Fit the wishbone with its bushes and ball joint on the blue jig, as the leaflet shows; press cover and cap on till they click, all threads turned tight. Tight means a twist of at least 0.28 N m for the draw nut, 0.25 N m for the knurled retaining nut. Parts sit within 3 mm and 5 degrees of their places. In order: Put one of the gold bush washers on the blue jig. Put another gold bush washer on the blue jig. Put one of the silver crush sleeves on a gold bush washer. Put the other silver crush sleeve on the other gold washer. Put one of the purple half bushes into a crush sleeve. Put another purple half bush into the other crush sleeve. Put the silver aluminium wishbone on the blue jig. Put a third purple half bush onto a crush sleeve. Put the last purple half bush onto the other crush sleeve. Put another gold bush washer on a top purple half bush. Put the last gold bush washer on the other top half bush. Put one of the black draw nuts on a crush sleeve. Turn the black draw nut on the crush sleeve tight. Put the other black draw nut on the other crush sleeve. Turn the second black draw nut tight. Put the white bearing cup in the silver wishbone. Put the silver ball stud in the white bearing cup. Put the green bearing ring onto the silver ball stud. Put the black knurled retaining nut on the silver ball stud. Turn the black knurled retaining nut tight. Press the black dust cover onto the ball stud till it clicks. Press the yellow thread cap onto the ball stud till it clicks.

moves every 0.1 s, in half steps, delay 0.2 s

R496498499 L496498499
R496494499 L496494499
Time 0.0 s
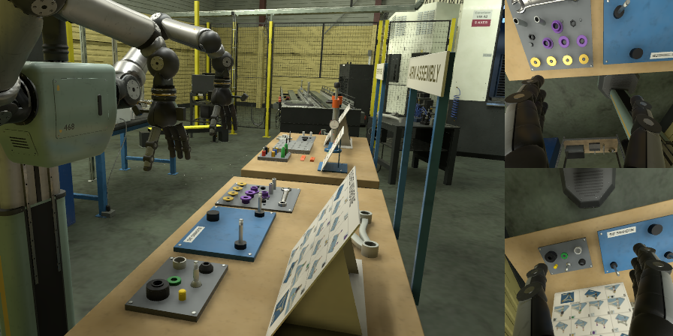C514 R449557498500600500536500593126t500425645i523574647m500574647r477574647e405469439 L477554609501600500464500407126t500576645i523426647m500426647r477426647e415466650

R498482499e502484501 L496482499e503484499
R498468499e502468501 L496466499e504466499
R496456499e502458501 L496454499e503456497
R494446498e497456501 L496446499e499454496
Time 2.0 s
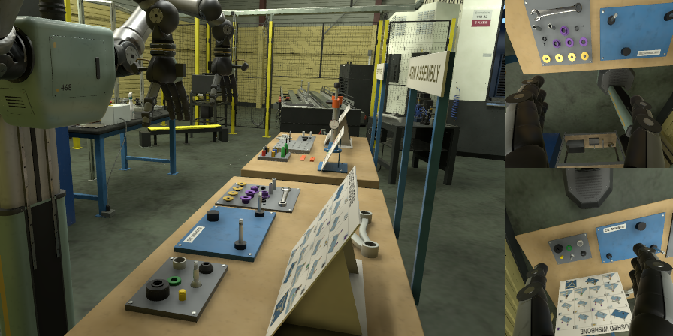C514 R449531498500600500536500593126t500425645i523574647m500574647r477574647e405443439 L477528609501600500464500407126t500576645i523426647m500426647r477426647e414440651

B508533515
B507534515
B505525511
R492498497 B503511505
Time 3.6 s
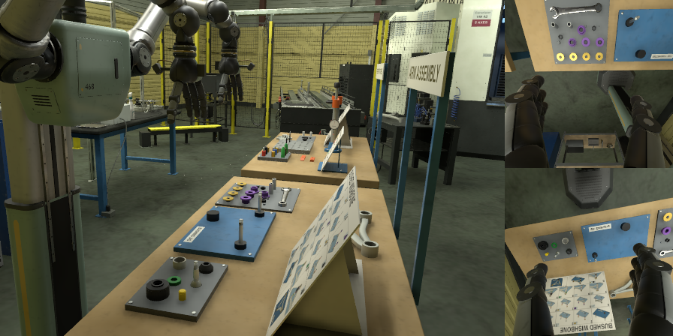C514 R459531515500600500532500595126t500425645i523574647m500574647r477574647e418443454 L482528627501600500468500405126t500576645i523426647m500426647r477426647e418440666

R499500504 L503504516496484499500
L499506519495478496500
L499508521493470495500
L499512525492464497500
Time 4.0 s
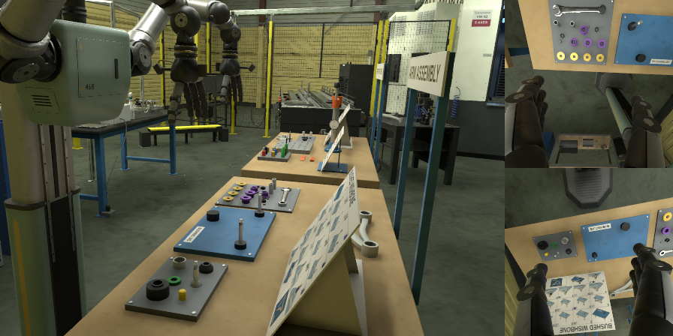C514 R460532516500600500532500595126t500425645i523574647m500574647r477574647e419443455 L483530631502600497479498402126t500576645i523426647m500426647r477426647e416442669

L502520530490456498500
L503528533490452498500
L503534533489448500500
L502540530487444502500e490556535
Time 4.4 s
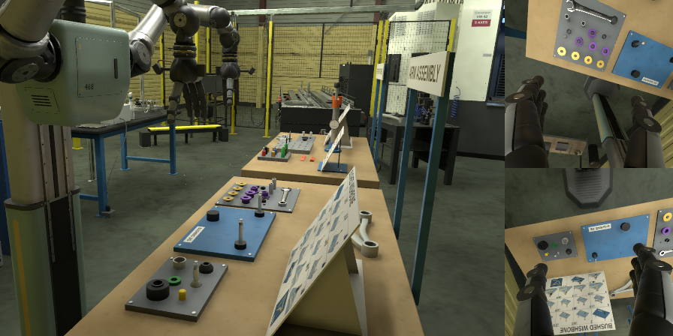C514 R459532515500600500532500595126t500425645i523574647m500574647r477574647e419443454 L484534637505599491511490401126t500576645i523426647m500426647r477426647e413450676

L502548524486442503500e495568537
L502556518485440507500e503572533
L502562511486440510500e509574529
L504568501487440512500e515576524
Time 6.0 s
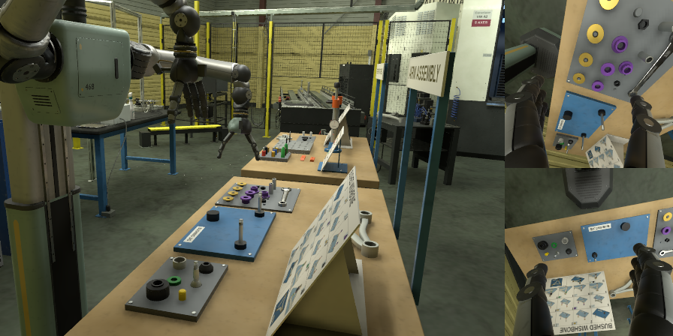C514 R460532515500600500532500595126t500425645i523574647m500574647r477574647e419443454 L493585628498598480599505512126t500576645i523426647m500426647r477426647e436499682

L519514488516472504500e549498475
L517508494515476501500e540496478
L516506497515480499500e537492479
L513502500513484498500e530492481
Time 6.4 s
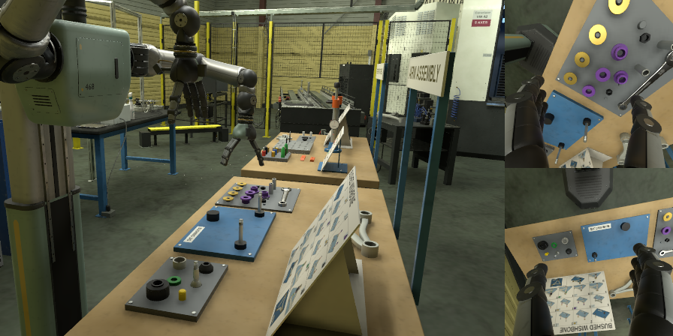C514 R460532515500600500532500595126t500425645i523574647m500574647r477574647e418443454 L499588626498600491594505533126t500576645i523426647m500426647r477426647e445499677

L510498502511486498500e523492485
L508498501509490499500e522492487
L506498500505494498500
L503498499503496499500
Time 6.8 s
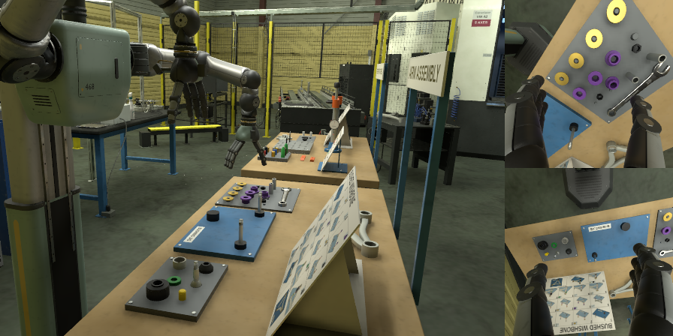C514 R459532516500600500532500595126t500425645i523574647m500574647r477574647e418443454 L502589626499600499590501543126t500576645i523426647m500426647r477426647e450497674

hold
L496496499
hold
hold
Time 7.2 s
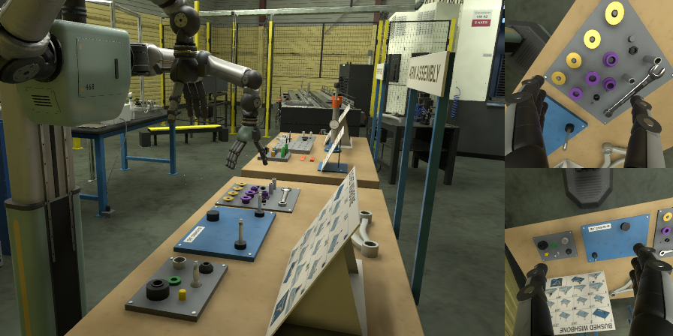C514 R460532516500600500532500595126t500425645i523574647m500574647r477574647e418443454 L502589626500600500589500545126t500576645i523426647m500426647r477426647e451497673

hold
hold
L496496499
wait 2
L496498499
Li500497499r500497499
Li500489495r500489495
Li500480489r500483491
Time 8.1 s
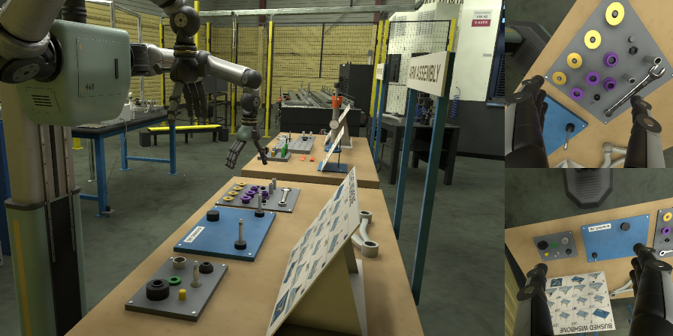C514 R459532516500600500532500595126t500425645i523574647m500574647r477574647e418443454 L502589626500600500589500545126t500576645i523425646m500426647r477425646e451497673

Li500481489r500485492
Li500484489r500484489
Li500489491r500487490
Lr500490492
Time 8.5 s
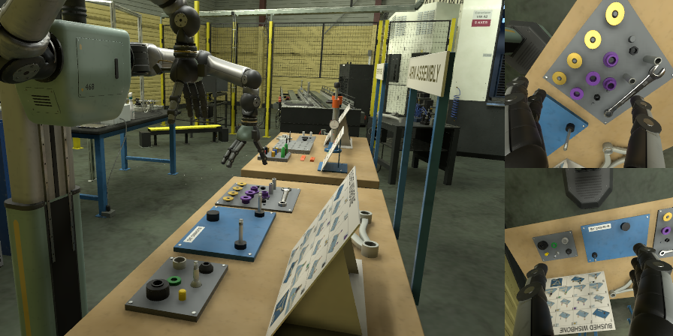C514 R459532516500600500532500595126t500425645i523574647m500574647r477574647e418443454 L502589626500600500589500545126t500576645i523404635m500426647r477407637e451497673

hold
Lt500499500m500501500
R490508486500496500500 L489506494t500496500m500504500
R483520466500490500500 L478520485t500493500m500508500
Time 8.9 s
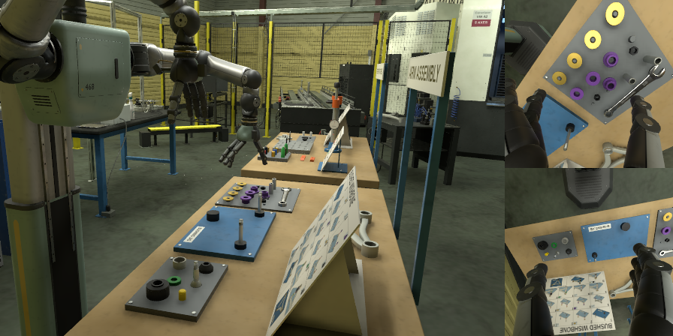C514 R459532516500600500532500595126t500425645i523574647m500574647r477574647e418443454 L502589626500600500589500545126t500575645i523398629m500426647r477397629e451497673

R472536443500486500500 L465536474t500490500m500510500
R465548426500482500500 L455548467t500489500m500510500
R462554418500478500500 L450558463501502498500t500491500m500510500
R460556417500476500500e464530434 L448562462t500492500m500510500
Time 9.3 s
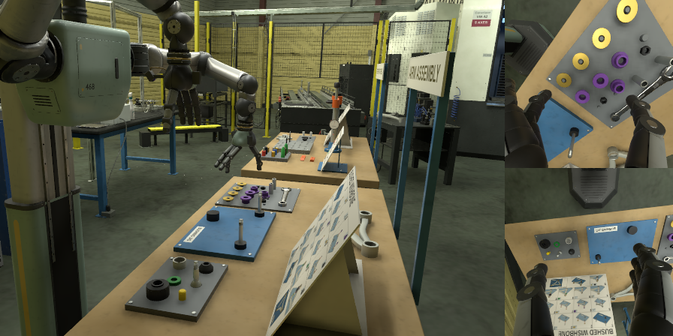C514 R455539505500600500522500598126t500425645i523574647m500574647r477574647e415447444 L496597622500600500589500545110t500565645i523398629m500438647r477397629e451499673

R460556417500476500500e461530439 L452558468t500494500m500511500
R462554418500476500500e458536440 L460550475t500494500m500511500
R462556418500476500500e456540439 L474542484t500493499m500511500
R462554418500478500500e453542442 L486532491t500493499m500511500
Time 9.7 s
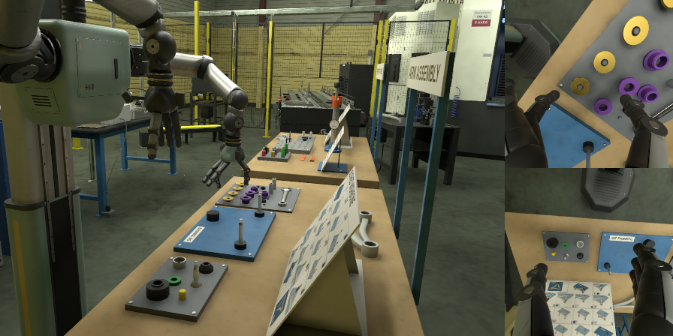C514 R447552487500600500504500600126t500425645i523574647m500574647r477574647e406454430 L486610615500600500590500544089t500557646i523398629m500450647r477397629e454503671

R462554418500478500500e447544447 L493520495t500492499m500512500
R460556417500478500500e442548449 L496510499t500492500m500505500
R460556417498478499500e442550454 Lt500491500m500505500
R460556417498476499500e437550456 Lt500491500
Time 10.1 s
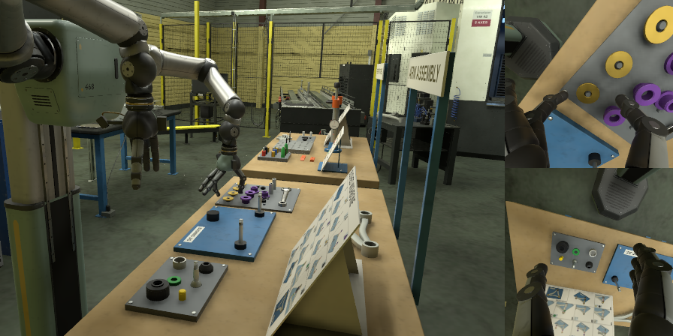C514 R439564469500600501487499599126t500425645i523574647m500574647r477574647e393464418 L484615614500600500590500544069t500549645i523398629m500463647r477397629e455505670

R462554418500476500500e431550460 Lt500491500
R462556418500476500500e428564463 Lt500499500m500505499
R462556418498478499500e430568470 Lt500487498i500502502m500524494r500504503
R465552421498478499500e430566477 Lt500498500i500499500m500499500r500501500
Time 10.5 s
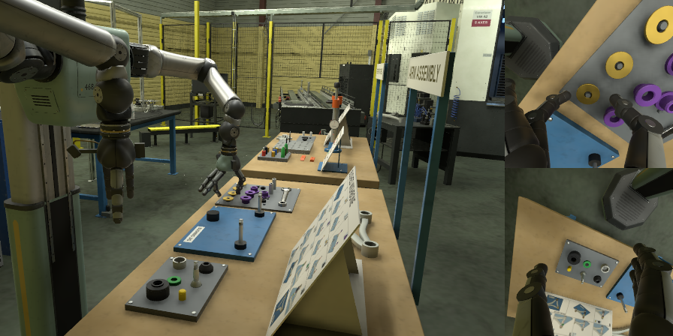C514 R430577451500600501469499595126t500425645i523574647m500574647r477574647e378477408 L484615614500600500590500544057t500541645i523398629m500466647r477397629e455505670

R470542436498482499500e443554486 Lt500497500m500494501r500499499
R477532453498486499500e458532491 Lm500488502
R486518474
hold
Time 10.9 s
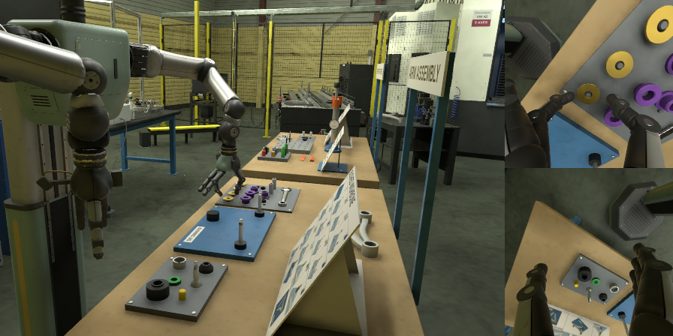C514 R424587437500600501457499590126t500425645i523574647m500574647r477574647e364488405 L484615613500600500590500544052t500537645i523397629m500467646r477397629e455505670

R498500499500500500500
hold
hold
hold
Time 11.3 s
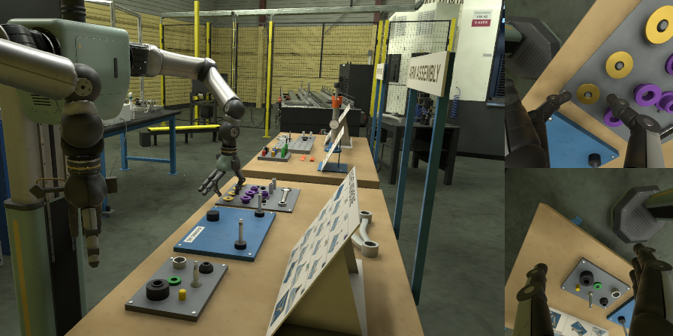C514 R424588435500600501456499590126t500425645i523574647m500574647r477574647e363489405 L484615614500600500590500544053t500537645i523397629m500466646r477397629e455505669

hold
R499496502
R499496504 L499500502
hold
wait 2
